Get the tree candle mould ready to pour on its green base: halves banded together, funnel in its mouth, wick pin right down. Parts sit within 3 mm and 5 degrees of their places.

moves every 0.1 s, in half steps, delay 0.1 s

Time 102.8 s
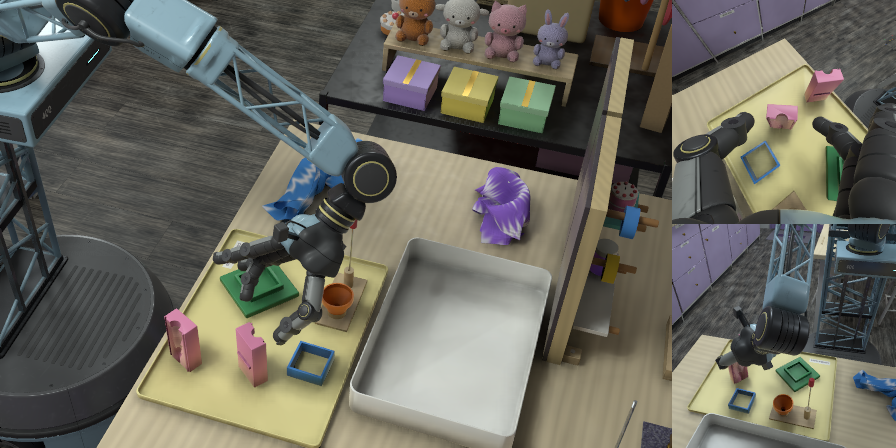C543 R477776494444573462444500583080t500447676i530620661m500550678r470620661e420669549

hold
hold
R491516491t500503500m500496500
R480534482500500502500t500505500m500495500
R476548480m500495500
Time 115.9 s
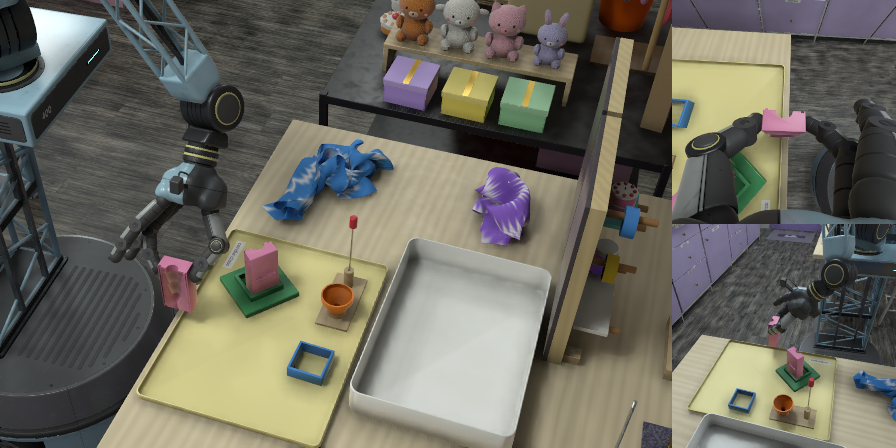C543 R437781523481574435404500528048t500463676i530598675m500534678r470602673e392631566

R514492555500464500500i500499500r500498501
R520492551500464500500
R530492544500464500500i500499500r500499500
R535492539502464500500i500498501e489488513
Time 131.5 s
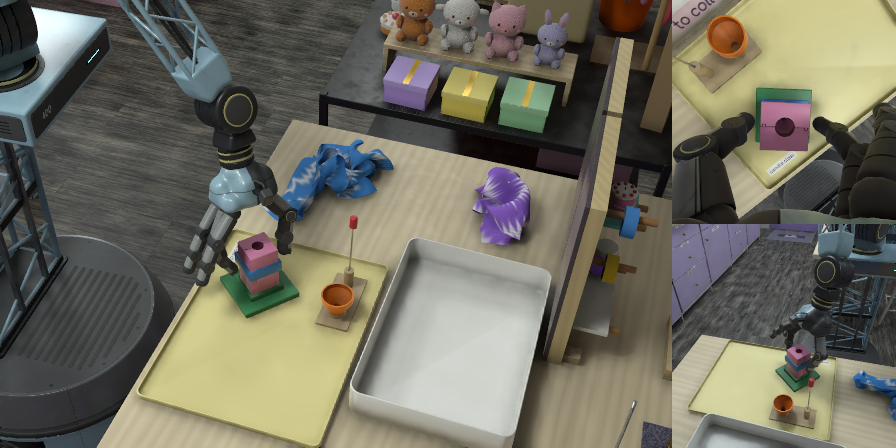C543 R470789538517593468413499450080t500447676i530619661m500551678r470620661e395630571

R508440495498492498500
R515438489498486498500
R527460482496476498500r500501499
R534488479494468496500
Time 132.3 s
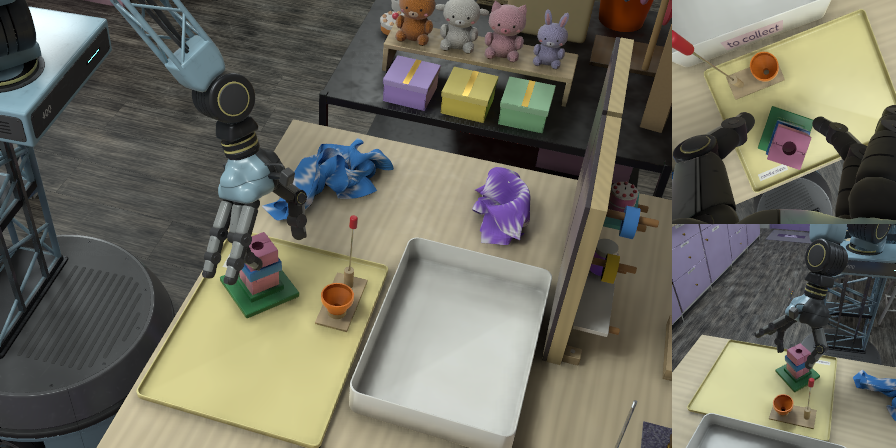C543 R479778533531590471434499425080t500447676i530625657m500551678r470625657e386627568

R529508482493464493500
R529504482495464492500
R526504480497464492500
R526506480497464490500
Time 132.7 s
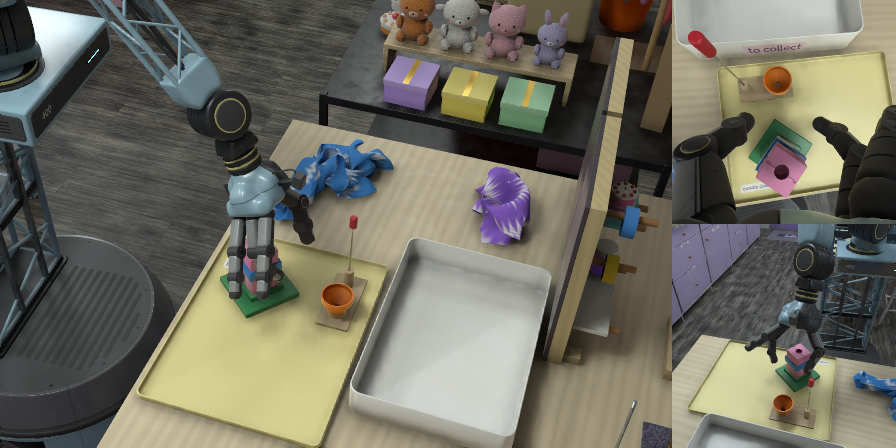C543 R485780529542588477455498411080t500447676i530625657m500551678r470625657e386630563

R528506480497464490500
R530506479497464490500
R530508477499466490500e442568398
R530508477499466490500e437582397
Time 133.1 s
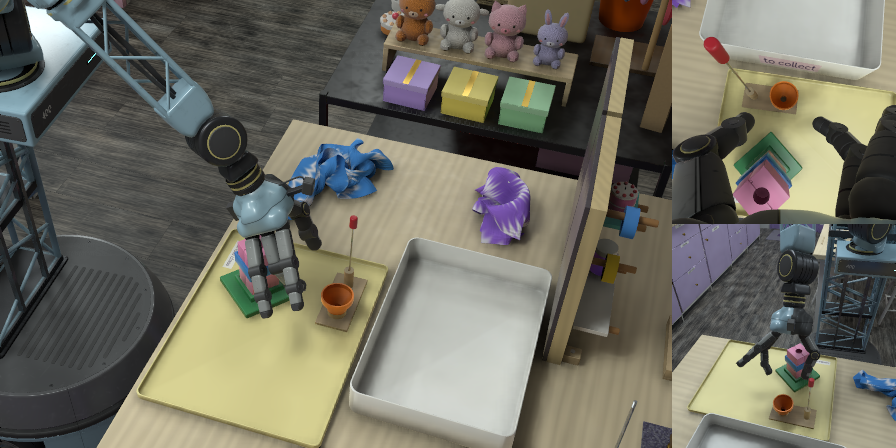C543 R492781525551585487480497402080t500447676i530625657m500551678r470625657e379638548

R531514481499468490500e442592398
R527522484499468490500e448600404
R523528490499474492500e464594423
R520532494502482494500e482576447
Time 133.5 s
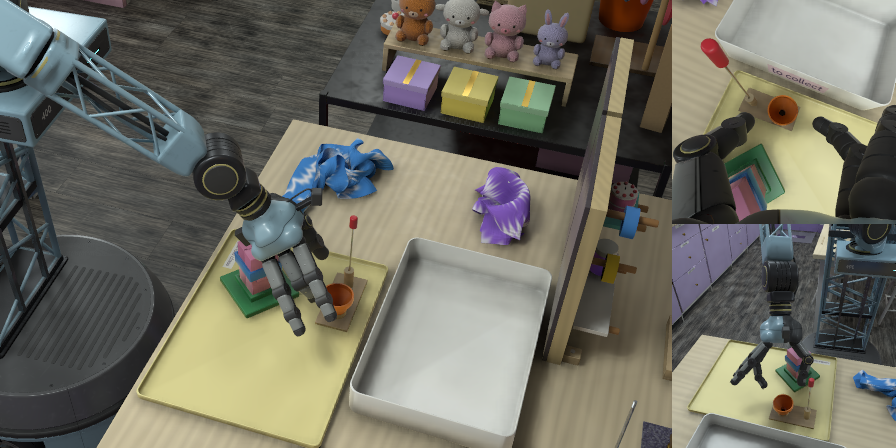C543 R498785522557582499503497400080t500447676i530625657m500551678r470625657e367656527

R514526499502490496500e496548470
R506514500500496498500e501520488
hold
R500500502
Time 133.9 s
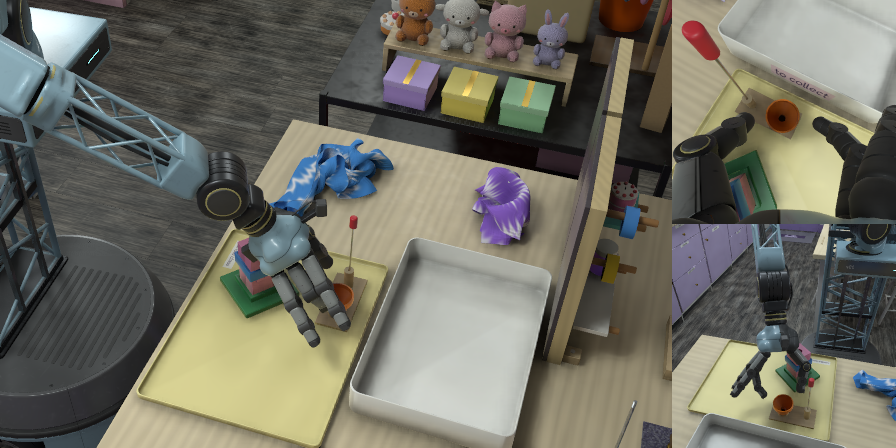C543 R500789522559581503510497401080t500447676i530625657m500551678r470625657e365667520

hold
hold
hold
R506514502t500504500m500497500
R514528503500500502500t500505500m500495500
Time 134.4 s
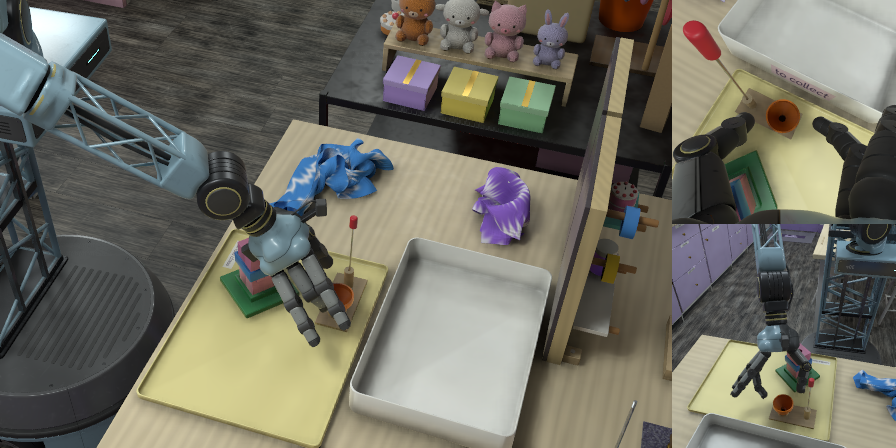C543 R500789522559581503509497400080t500447676i530625657m500551678r470625657e365667520

R518538503t500505500
R516536503t500505500m500495500
R510530503500502500500t500505500m500495500
R508522503t500505500m500495500
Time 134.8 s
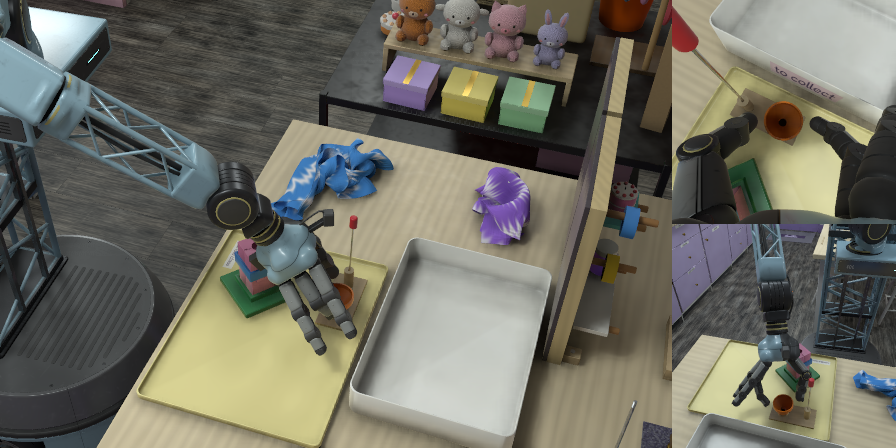C543 R503796522558581503509497400071t500452676i530625657m500546678r470625657e371671519

R504512500t500505500m500495500
Rt500505500m500495500
Rt500505500m500495500
Rt500505500m500495500
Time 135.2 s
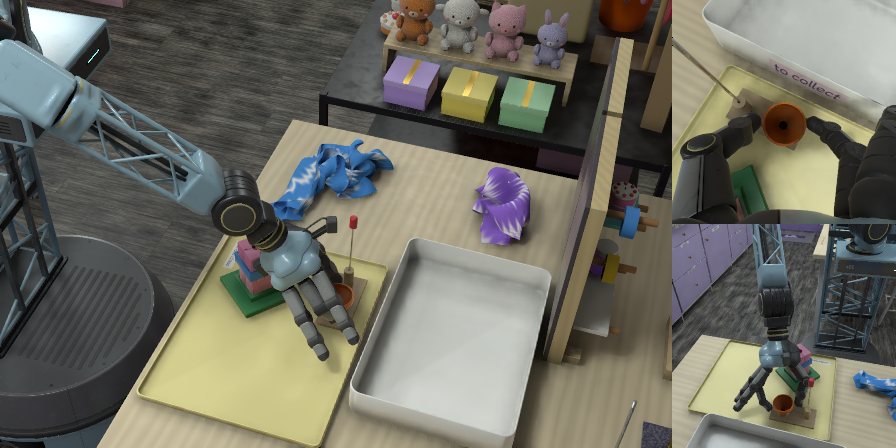C543 R504799522558581503509497400060t500457676i530625657m500540678r470625657e374671520

Rt500505500m500495500
Rt500501500m500498500
Rt500503499i500499501m500494498r500498502
R500498500t500506498i500495504m500489497r500493506
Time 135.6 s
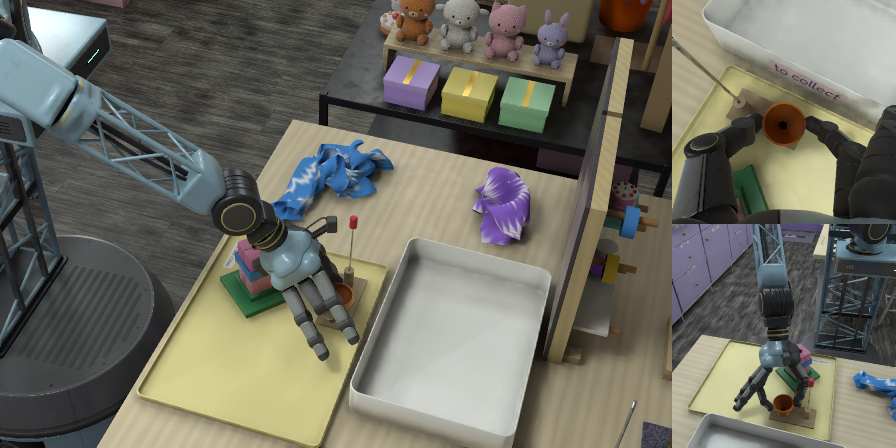C543 R504799522558581503509497400054t500460676i530625657m500538679r470625657e374671520

R500486500t500508498i500491508m500487497
R498470500r500492506
R496444502500502502500t500508499i500492506r500492506e479470512
R490424505500506504500i500492506r500492506e476452522
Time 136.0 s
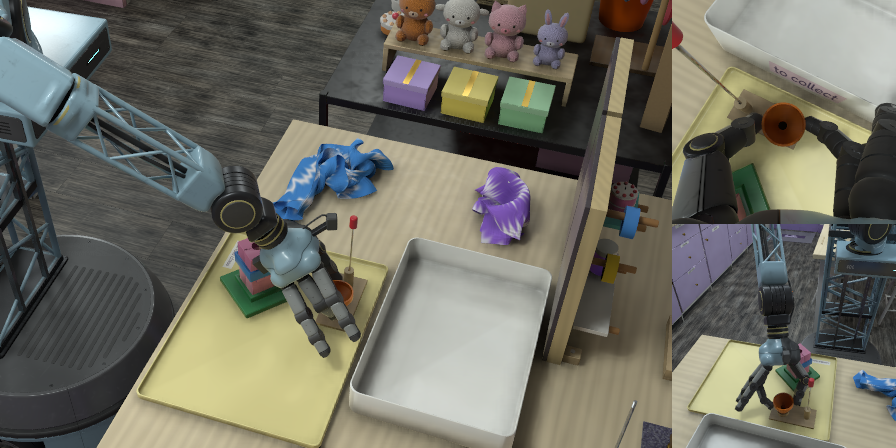C543 R504796522558581503509497400052t500461675i530618663m500536678r470618662e373670520

R475414514499512508500i500492506r500492505e471430536
R454416522499518514500i500492505r500492505
R436428531499522516500i500496503r500492505e469408561
R423444536501524516500r500492505e469408569
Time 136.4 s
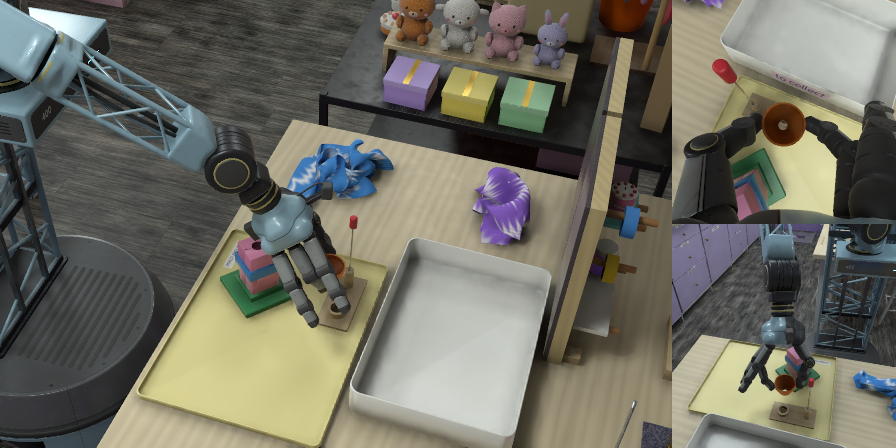C543 R499780525554584498501497400052t500461676i530609670m500536678r470608669e367656528

R413456539501522516500i500498501r500492505e470412573
R411458541503522518500i500500499r500493503e468418575
R419466539503520516500e467434565
R428476532503516514500e470450553
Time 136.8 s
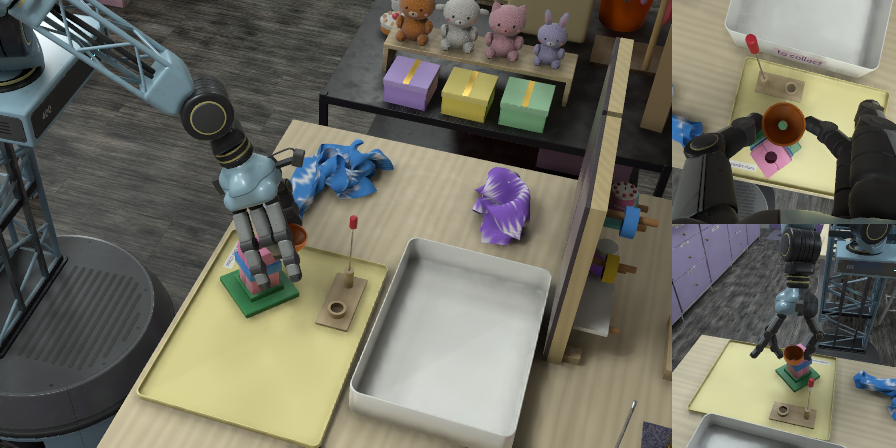C543 R482770532544589490484497401052t500461676i530603674m500536678r470599675e361637543

R451498520503510510500r500497501e486474529
R477518512502506506500e507494507
R494526504
R498516502
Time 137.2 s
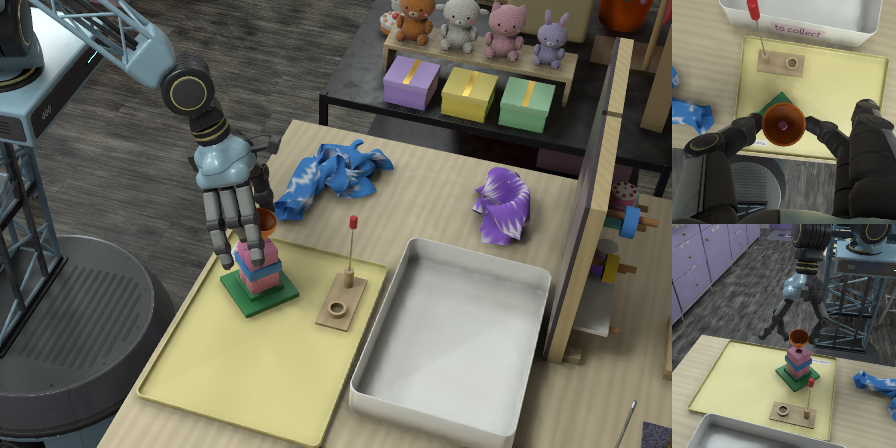C543 R471769537537592488475497403052t500461676i530602674m500536678r470595676e359630551

R498504500
hold
hold
hold
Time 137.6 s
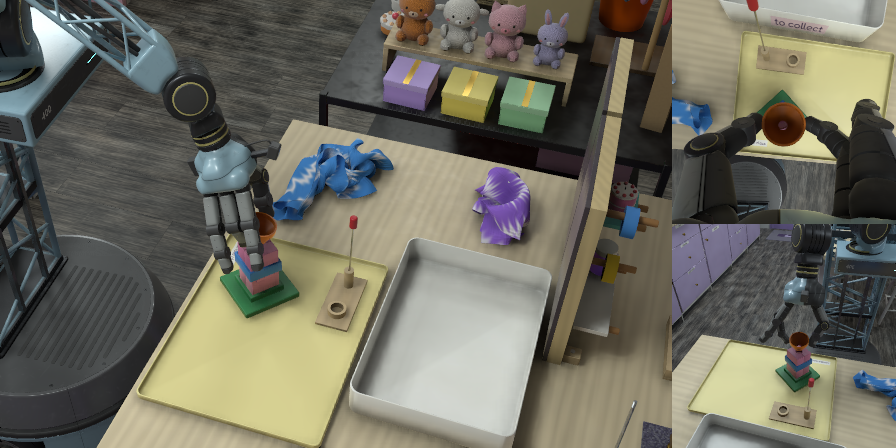C543 R471771537536592488476497403052t500461676i530602674m500536678r470594676e359631550

hold
R498508502
R498516502498500500500
R500516502
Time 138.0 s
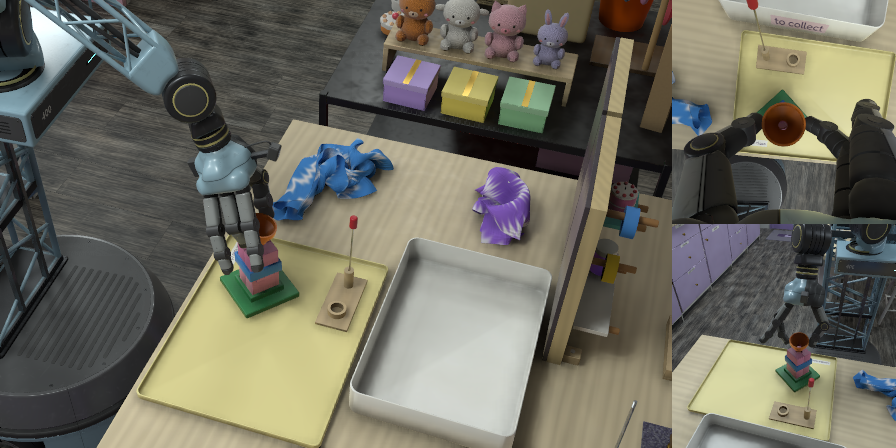C543 R471772537536592488475497403052t500461676i530602674m500536678r470594676e359631550

R500510500
R502506498
R504504498
R504504500500500496500
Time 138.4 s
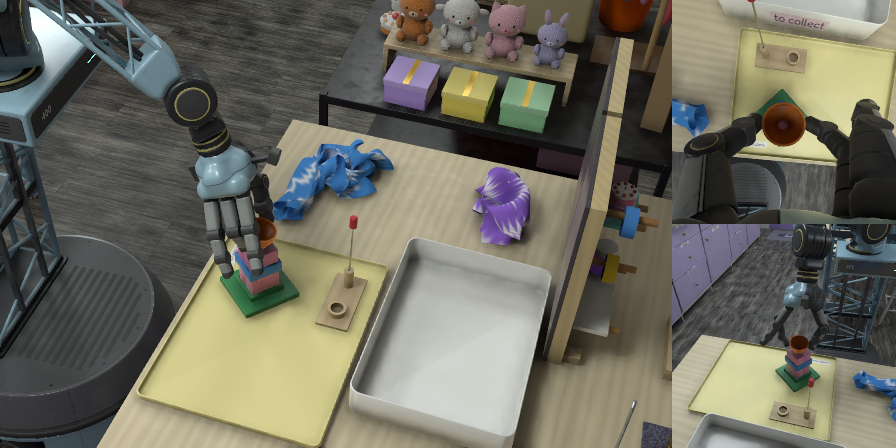C543 R471774537536592487475496403052t500461676i530602674m500536678r470594676e362631551

R500502500497500492500
R498502500497500490500
R496502502497500492500
R494502502497500492500
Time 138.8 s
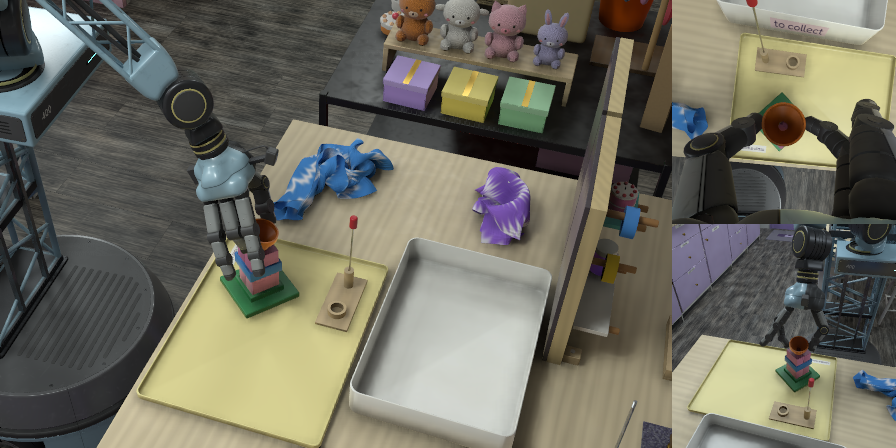C543 R471774537541590486475496403052t500461676i530602674m500536678r470594676e363629553

R496500500497500492500e515482533
R498502498495500490500e519484533
R498502496497500490500e523482536
R492502505e525480538
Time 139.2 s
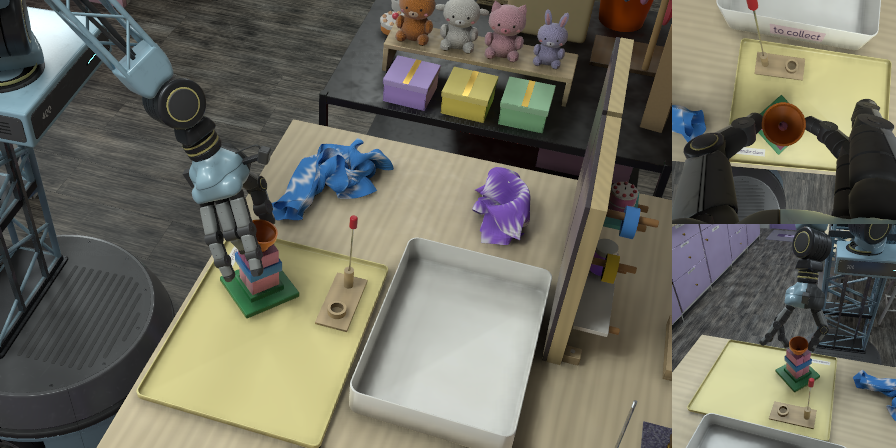C543 R471775536546587484475495403052t500461676i530602674m500536678r470594676e366626559

R489506511500500496500e500496506
R489508507500500496500
R494504498499500490500e445532436
R498500500499500490500e440536431
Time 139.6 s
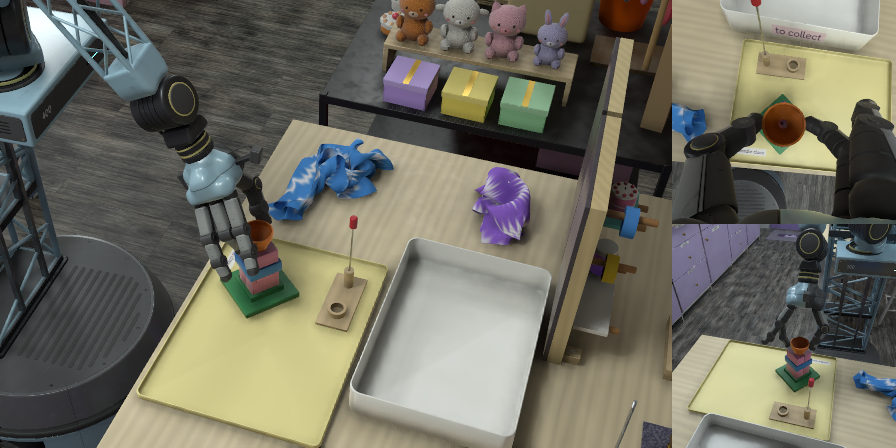C543 R469776537550585484475496403052t500461676i530602674m500536678r470594676e366625561

R498500502497500490500e445536436
R498498500497500490500
R500500500e474520470
R500502500e495506492
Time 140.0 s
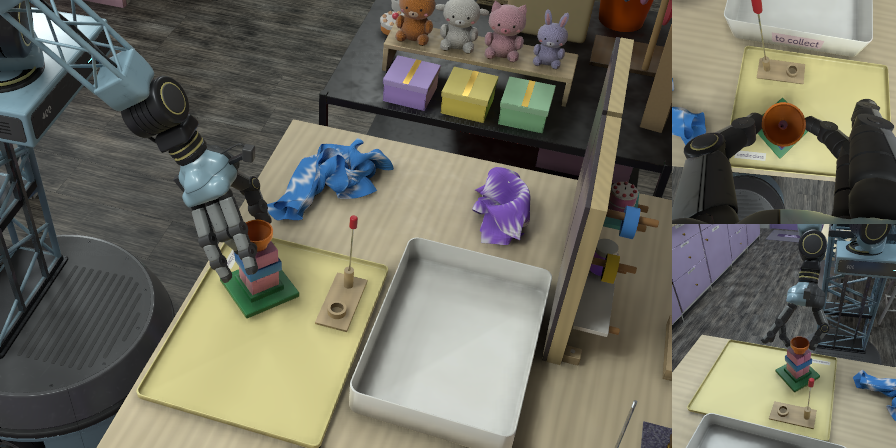C543 R469776538555581482475496403052t500461676i530602674m500536678r470594676e356632549

R502502502
hold
hold
hold
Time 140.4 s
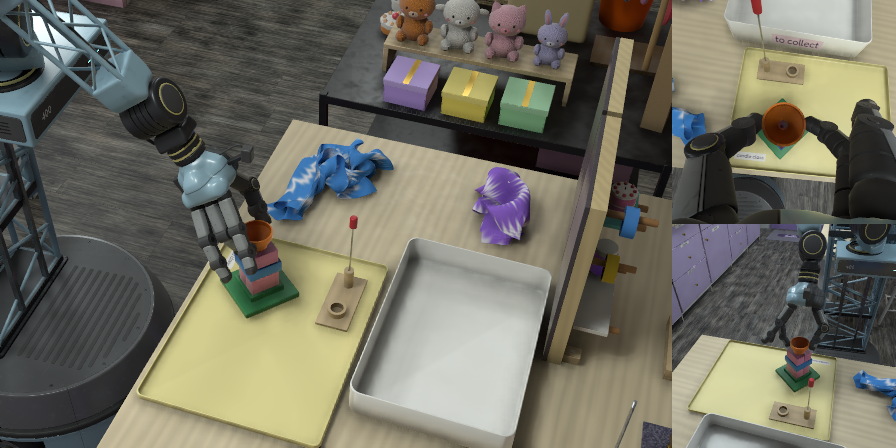C543 R469776537556581482475496403052t500461676i530602674m500536678r470594676e355632548

Rt500505499i500504498m500492499
Rt500501500i500501499m500498500
Rt500499500i500501500m500501500
Ri500499501
Rt500499500i500496503
